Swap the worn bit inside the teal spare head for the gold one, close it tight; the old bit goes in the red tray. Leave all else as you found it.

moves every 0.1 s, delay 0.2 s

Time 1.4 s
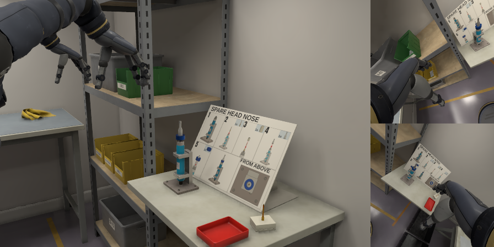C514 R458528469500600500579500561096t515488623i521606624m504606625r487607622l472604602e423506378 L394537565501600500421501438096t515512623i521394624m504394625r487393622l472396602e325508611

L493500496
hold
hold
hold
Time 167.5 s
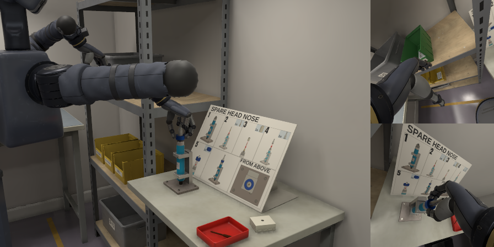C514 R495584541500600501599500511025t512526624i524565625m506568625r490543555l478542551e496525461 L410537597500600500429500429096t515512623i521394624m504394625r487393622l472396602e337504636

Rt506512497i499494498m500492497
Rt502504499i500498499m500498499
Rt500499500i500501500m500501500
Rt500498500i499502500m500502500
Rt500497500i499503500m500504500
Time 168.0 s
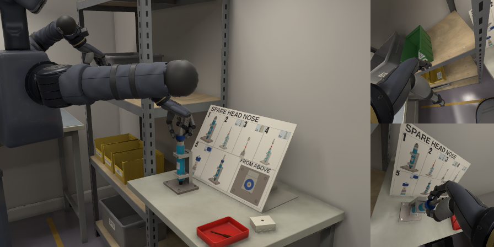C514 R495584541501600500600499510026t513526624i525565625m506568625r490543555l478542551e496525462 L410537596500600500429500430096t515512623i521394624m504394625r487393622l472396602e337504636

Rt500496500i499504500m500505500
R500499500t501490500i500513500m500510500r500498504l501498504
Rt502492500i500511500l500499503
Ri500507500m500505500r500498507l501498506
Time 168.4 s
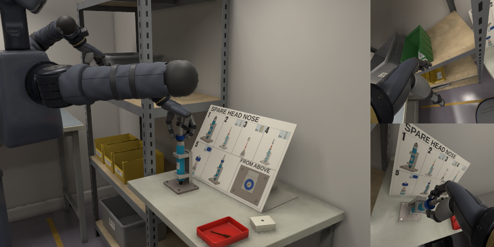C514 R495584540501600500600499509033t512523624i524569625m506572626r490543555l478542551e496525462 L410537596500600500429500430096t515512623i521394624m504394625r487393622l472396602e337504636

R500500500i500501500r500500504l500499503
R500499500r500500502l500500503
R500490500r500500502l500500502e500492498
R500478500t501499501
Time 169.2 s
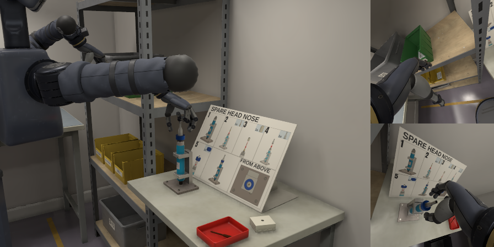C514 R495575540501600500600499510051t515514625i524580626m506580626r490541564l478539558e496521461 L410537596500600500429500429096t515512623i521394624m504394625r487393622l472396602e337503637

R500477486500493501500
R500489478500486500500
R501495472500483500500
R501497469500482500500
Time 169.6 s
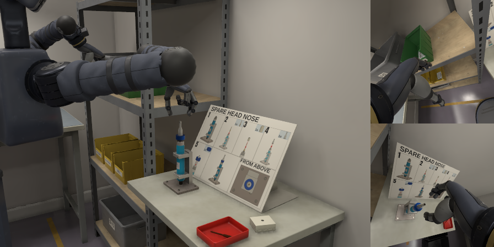C514 R495562538500600500599500514050t515514624i524580626m506580626r490540566l479539559e494518456 L410537597500600500429500429096t515512623i521394624m504394625r487393622l472396602e337503637

R500497470500482500500
R500497471500483500500
R500496470500483500500
R500497470500483500500
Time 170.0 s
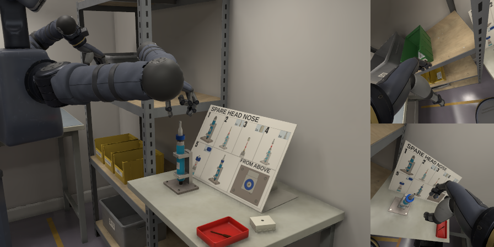C514 R496560525500600501592500539050t515514624i524580626m506580626r490540566l478539559e486523436 L410537596500600500429500430096t515512623i521394624m504394625r487393622l472396602e337503637

R501497471500483500500
R501497473500484500500e470520475
R500498479500488500500
R500498486500492500500
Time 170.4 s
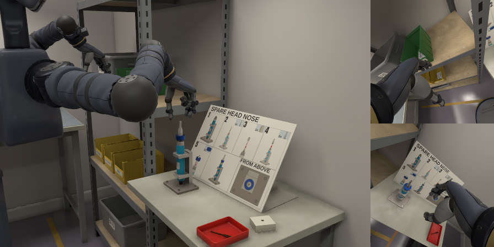C514 R496559512500600501579499561050t515514624i524580626m506580626r490540566l478539559e473531418 L410537596500600500429500430096t515512623i521394624m504394625r487393622l472396602e337503637

R500499493500495500500
hold
hold
hold
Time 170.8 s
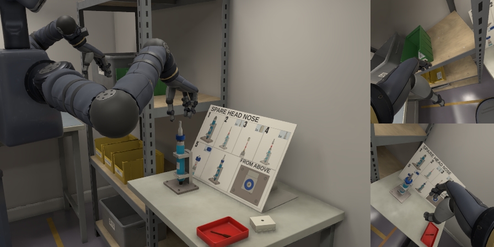C514 R496558506500600501570499571050t515514624i524580626m506580626r490540566l478539559e465536413 L410537596500600500429500430096t515512623i521394624m504394625r487393622l472396602e337504636

hold
hold
hold
hold
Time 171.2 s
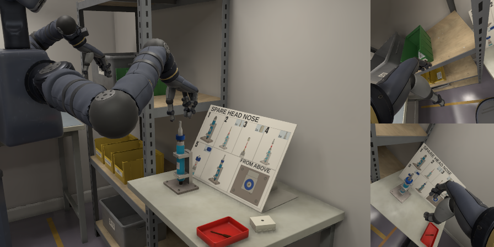C514 R496558506500600501570499571050t515514624i524580626m506580626r490540566l478539559e465536412 L410537596500600500429500429096t515512623i521394624m504394625r487393622l472396602e337504636

hold
hold
hold
hold
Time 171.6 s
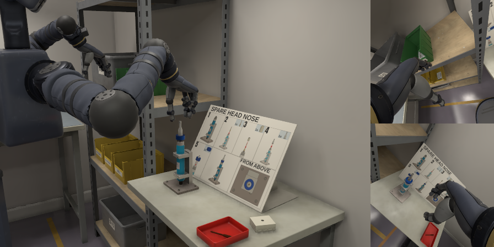C514 R496558506500600501570499571050t515514624i524580626m506580626r490540566l478539559e465536412 L410537596500600500429500430096t515512623i521394624m504394625r487393622l472396602e337504636

done
